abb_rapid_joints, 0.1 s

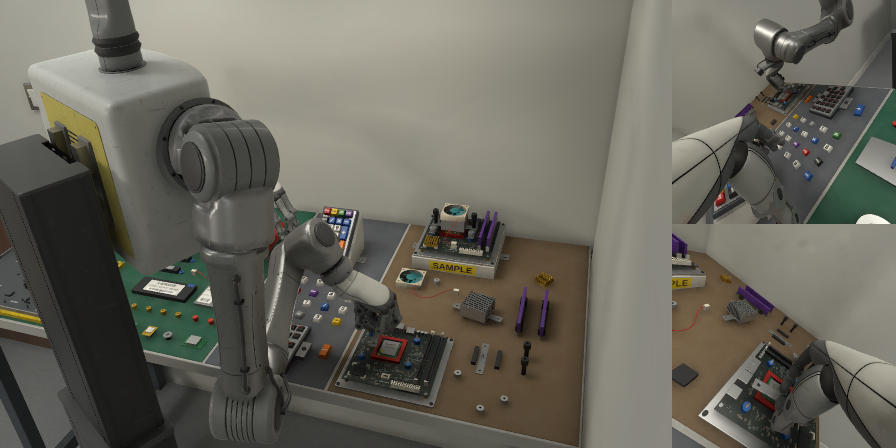R joints -12 8 -43 119 -42 -109 90, 352 -196 59, 1 -2 -100, 47 -88 3, 0, tips 18 38 122, 20 61 124, 7 48 68, -11 47 60. L joints 26 71 -63 139 58 -43 -12, 378 193 133, 0 0 -100, -14 99 0, 104, tips 9 10 133, 25 -112 135, 7 -113 135, -11 -113 131. Torso joints 906. Base. Camera -307 -903 880, 54 67 -51, 75 -66 -7
T_ROB_R: MoveAbsJ [-12.3,8.1,-43.5,119.4,-42.3,-108.8,89.6], vmax, fine, tool0;
T_ROB_R: g_MoveTo 0.4;
T_ROB_R: Set_thumb [17.6,38.2,122.4];
T_ROB_R: Set_index [19.9,61.5,124.2];
T_ROB_R: Set_middle [6.8,48.1,67.6];
T_ROB_R: Set_ring [-10.6,46.6,60.3];
T_ROB_L: MoveAbsJ [26.2,71.5,-63.4,139.3,58.3,-42.5,-12.0], vmax, fine, tool0;
T_ROB_L: g_MoveTo 103.7;
T_ROB_L: Set_thumb [8.8,9.9,133.1];
T_ROB_L: Set_index [24.9,-112.5,134.8];
T_ROB_L: Set_middle [6.5,-112.6,135.3];
T_ROB_L: Set_ring [-11.3,-113.2,131.3];
Set_torso [906.4];
Set_base [0.0,0.0,0.0];

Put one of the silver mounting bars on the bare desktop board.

T_ROB_R: MoveAbsJ [-13.6,7.0,-45.6,118.5,-44.0,-108.6,91.1], vmax, fine, tool0;
T_ROB_R: g_MoveTo 0.0;
T_ROB_R: Set_thumb [18.6,46.8,119.2];
T_ROB_R: Set_index [20.7,53.2,119.7];
T_ROB_R: Set_middle [6.8,48.1,67.5];
T_ROB_R: Set_ring [-10.6,46.7,60.3];
Set_base [0.1,0.0,0.0];
